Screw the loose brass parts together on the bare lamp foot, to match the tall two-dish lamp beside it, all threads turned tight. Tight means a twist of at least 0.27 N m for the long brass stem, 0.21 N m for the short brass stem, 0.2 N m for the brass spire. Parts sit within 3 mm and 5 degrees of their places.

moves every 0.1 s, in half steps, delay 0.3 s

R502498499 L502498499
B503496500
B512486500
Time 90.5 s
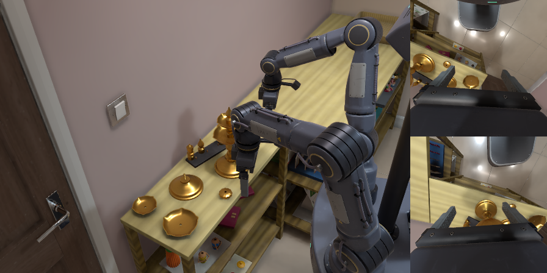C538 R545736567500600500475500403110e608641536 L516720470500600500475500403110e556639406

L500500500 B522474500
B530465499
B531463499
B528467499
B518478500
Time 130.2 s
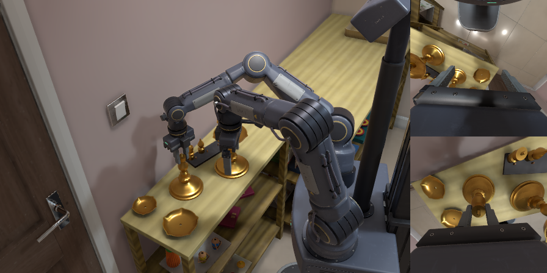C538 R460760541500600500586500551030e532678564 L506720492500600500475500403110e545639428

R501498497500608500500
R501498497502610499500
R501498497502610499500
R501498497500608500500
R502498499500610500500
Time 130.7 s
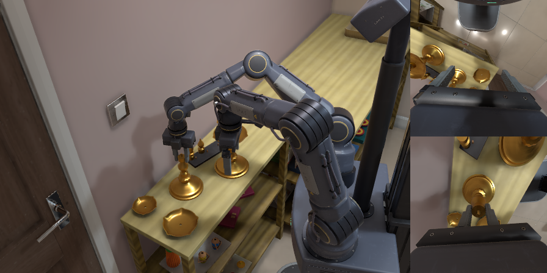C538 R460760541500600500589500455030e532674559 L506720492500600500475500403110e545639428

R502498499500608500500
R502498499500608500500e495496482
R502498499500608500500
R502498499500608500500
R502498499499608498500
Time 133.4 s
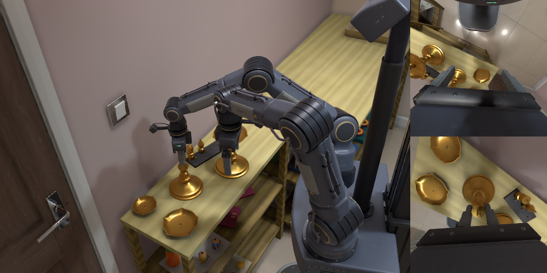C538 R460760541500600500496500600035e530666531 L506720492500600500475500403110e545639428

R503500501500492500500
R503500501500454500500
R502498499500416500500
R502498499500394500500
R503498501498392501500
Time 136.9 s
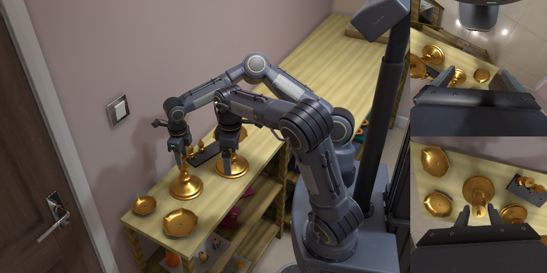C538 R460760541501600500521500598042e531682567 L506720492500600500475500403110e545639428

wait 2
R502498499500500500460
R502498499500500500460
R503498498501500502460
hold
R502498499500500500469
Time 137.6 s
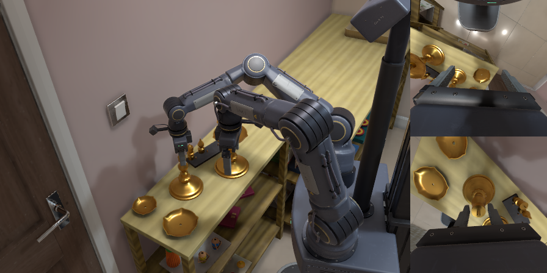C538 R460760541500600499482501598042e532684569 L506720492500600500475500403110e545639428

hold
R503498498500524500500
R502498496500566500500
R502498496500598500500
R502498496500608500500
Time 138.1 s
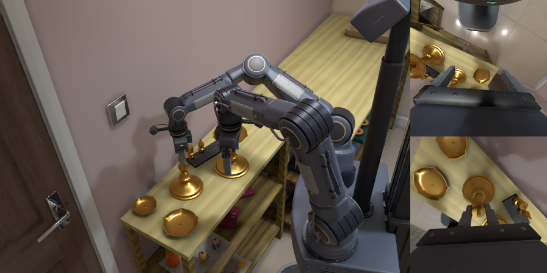C538 R460760541500600500484500599030e532683569 L506720492500600500475500403110e545639428

R502498496500608500500e496492486
R502498496500610500500
R502498496500608500500
R502498496500612500500
R502498496500610500500
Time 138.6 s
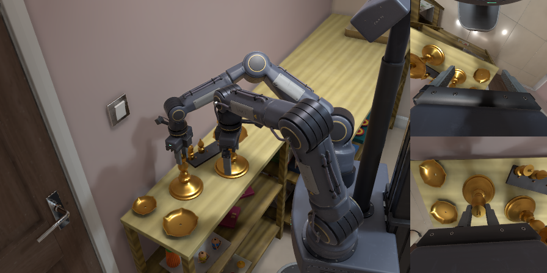C538 R460760541500600500567500575030e532679566 L506720492500600500475500403110e545639428

R502498496500610500500
R501498497500610500500
R501498497500608500500
R501498497500610500500
R501498497500610500500
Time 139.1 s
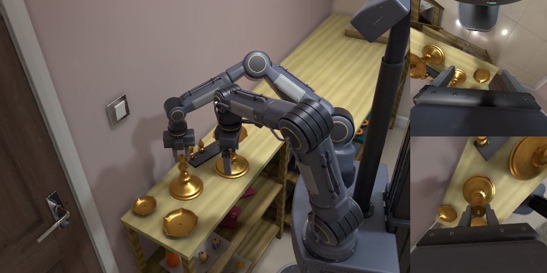C538 R460760541500600500599500483030e532675560 L506720492500600500475500403110e545639428

R501498497500610500500e499492484
R502498499500608500500
R503498498500610500500
R503498498500608500500
R503498498500610500500
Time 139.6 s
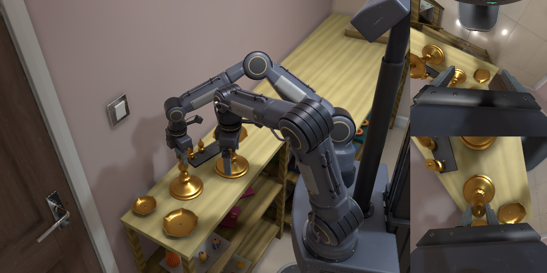C538 R460760541500600500539500408030e531672555 L506719492500600500475500403110e545639428

R503498498500608500500
R503498498500610500500
R503498498500612500500
R503498498500608500500
R503498498500608500500
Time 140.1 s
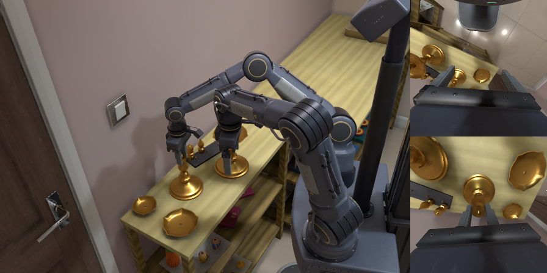C538 R460760541500600500443500418030e531669548 L506720492500600500475500403110e545639428

R503500498500610500500
R503500498500610500500
R503500498500608500500
R503500498500610500500e496500476
R503500498502612499500
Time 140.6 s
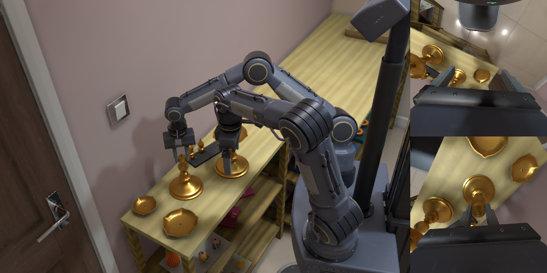C538 R460760541500600500400500503030e531667541 L506720492500600500475500403110e545639428

R503500498502610499500
R502500496502610499500
R502500496502610499500
R502500496500584500500
R503500498500542500500
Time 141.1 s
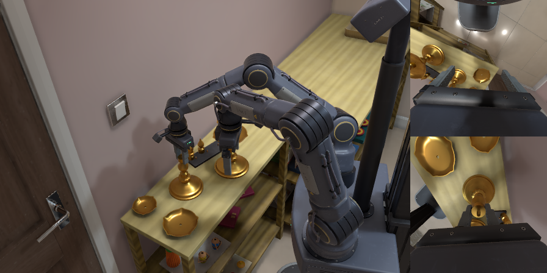C538 R460760541500600500449500586030e530666533 L506720492500600500475500403110e545639428

hold
hold
R503498498500500500512
hold
hold
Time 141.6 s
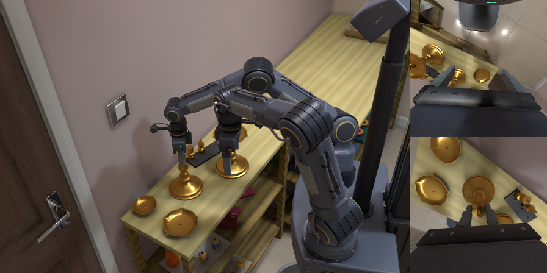C538 R460760541500600500496500600030e530666530 L506720492500600500475500403110e545639428

hold
hold
hold
R500500500500492500500
R502500499500454500500
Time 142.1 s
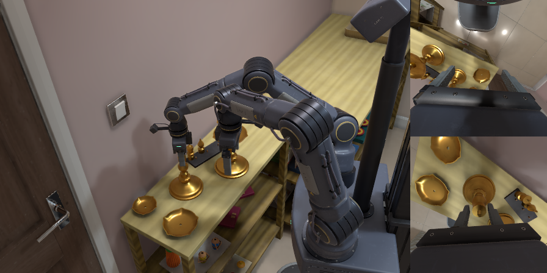C538 R460760541500600500496500600042e530666530 L506720492500600500475500403110e545639428

R503500501500414500500
R503498501500394500500
R503498501500392500500
R502498499500392500500
R502498499500390500500
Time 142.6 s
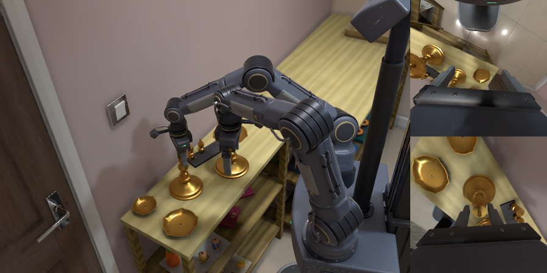C538 R460760541500600500447500585042e530666534 L506720492500600500475500403110e545639428

R502498499500392500500
R503498501500392500500
R503498501500392500500
R502498499500392500500
R502500499500392500500
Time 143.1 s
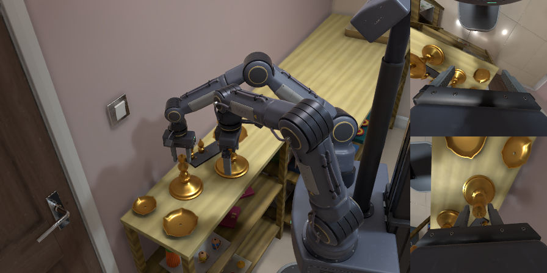C538 R460760541500600500400500501042e531667541 L506720492500600500475500403110e545639428

R502500499500392500500
R502498499500392500500
R503498501500390500500
R503498501500390500500
R502498499500390500500
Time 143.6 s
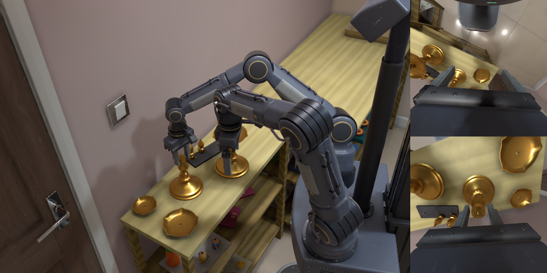C538 R460760541500600500445500416042e531669548 L506720492500600500475500403110e545639428

R502498499500390500500
R502500499500390500500
R502500499500392500500
R502498499500392500500
R502498499500390500500
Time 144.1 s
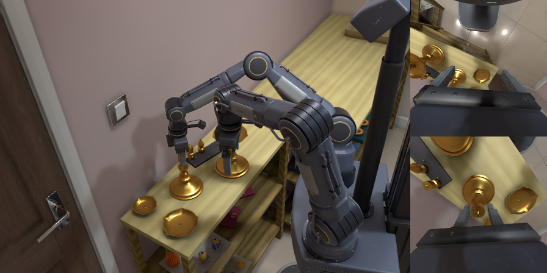C538 R460760541500600500541500409042e532671554 L506720492500600500475500403110e545639428

R503498501500392500500e499520527
R502498499500388500500
R502498499500392500500
R502500499500390500500
R502500499500390500500
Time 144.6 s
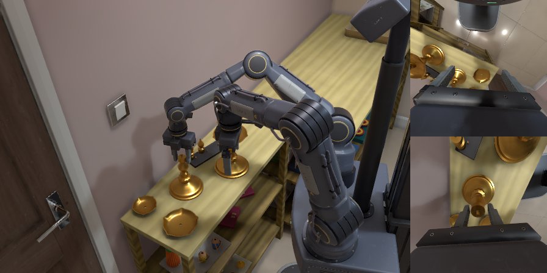C538 R460760541500600500599500485042e532675561 L506720492500600500475500403110e545639428

R502498499500390500500
R502498499498390501500
R503498501498394501500
R502500499500390500500
R502500499501392502500
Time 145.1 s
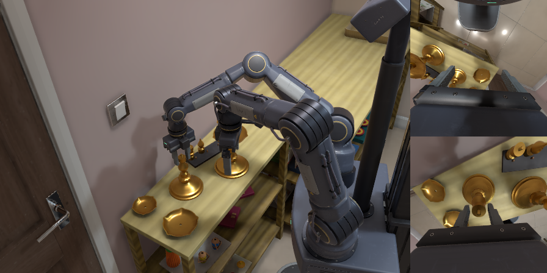C538 R460760541500600500566500575042e532679565 L506720492500600500475500403110e545639428

R502498499500400500500e498522516
R503498501500438500500
R502498499500476500500
hold
R502498499500500500500
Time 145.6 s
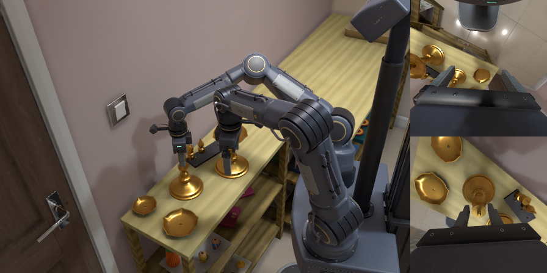C538 R460760541500600500485500599042e531684569 L506720492500600500475500403110e545639428

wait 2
R503498498500500500460
R503498498500500500460
R502498499500500500460
hold
R502498499500500500464
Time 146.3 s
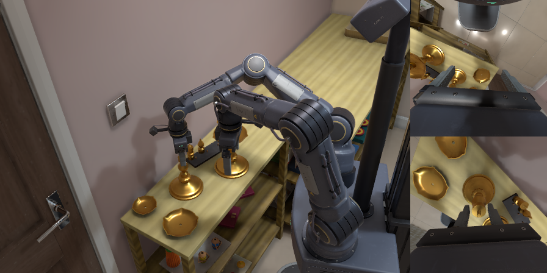C538 R461760541500600500483500598042e531684569 L506720492500600500475500403110e545639428

hold
R502498496500508500500
R502498496500544500500
R502498496500584500500
R501500497500602500500
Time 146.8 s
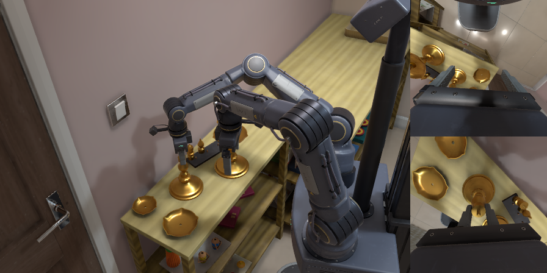C538 R460760541501600500485500599030e531684569 L506720492500600500475500403110e545639428

R501500497500608500500
R501500497500608500500
R501500497500608500500
R501500497500606500500e498490487
R501500497500608500500
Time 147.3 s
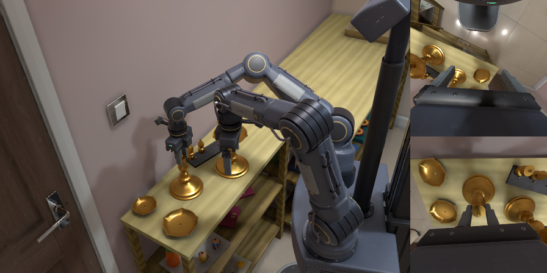C538 R460760541500600500566500575030e532679565 L506720492500600500475500403110e545639428

R501500497500608500500
R501502497500608500500
R501504497500608500500
R502504499502608499500
R502506499502608499500
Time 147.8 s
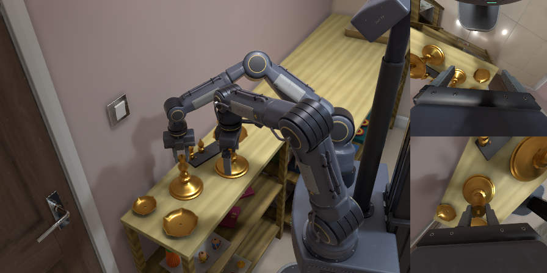C538 R460760541500600499599500487030e532675561 L506720492500600500475500403110e545639428

R502508499502606499500
R502510499502606499500e495498482
R502512499502608499500
R502512499500606500500
R502514499500600500500
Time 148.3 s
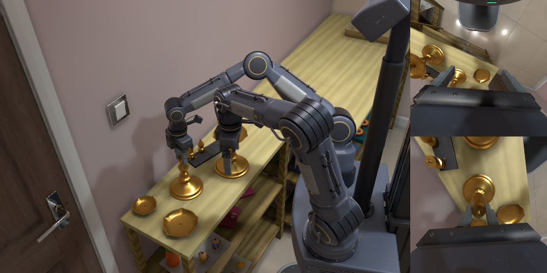C538 R460760541499600500543500410030e531672555 L506720492500600500475500403110e545639428

R502514499499562498500
R502514499499524498500
hold
hold
R503514498499544498500
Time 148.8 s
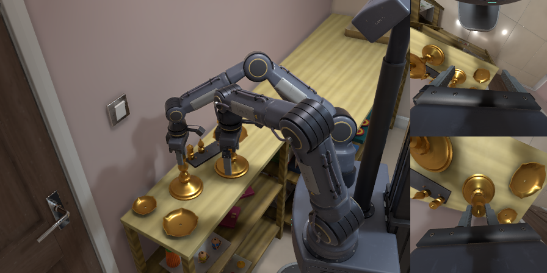C538 R460761541499600500477500403030e531670551 L506720492500600500475500403110e545639428

R503514498499590498500
R503514498499612498500
R503514498499604498500
R503514498499566498500
R503514498499526498500
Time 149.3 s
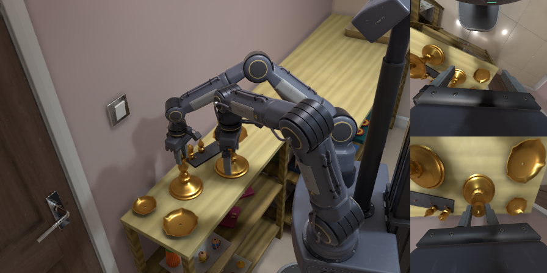C538 R460761541500600500431500428030e531669547 L506720492500600500475500403110e545639428

hold
hold
R503516498500542500500
R503518498500578500500
R503518498500560500500
